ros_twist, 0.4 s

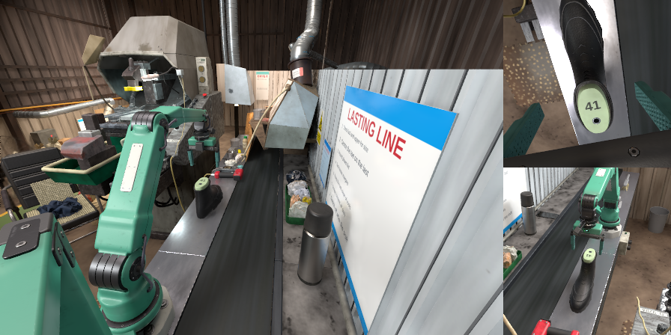R 395 387 233, 0 0 -100, 71 -70 0, 110. Camera 35 -446 624, 55 72 -42, 80 -60 0

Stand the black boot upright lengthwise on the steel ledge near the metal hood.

finished: true
